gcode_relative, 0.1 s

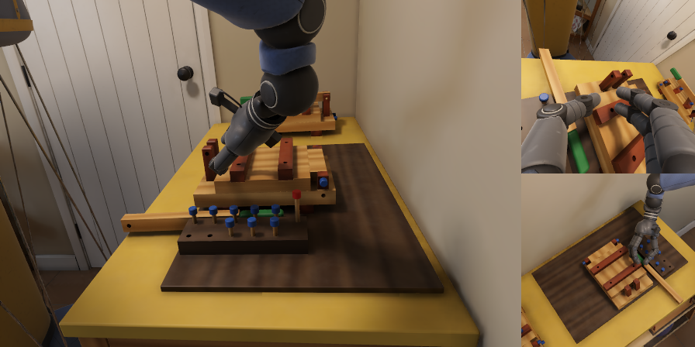R 633 -321 162, -32 76 -56, 63 61 48, 24, tips 0 -24 177, 15 23 178, -15 23 178. Base. Camera 605 -980 394, 12 91 -40, 98 -17 -8

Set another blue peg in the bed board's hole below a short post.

G91 G1 X-7.6 Y-4.8 Z-0.4 A1.4 B0.7 C-5.5 S24.3
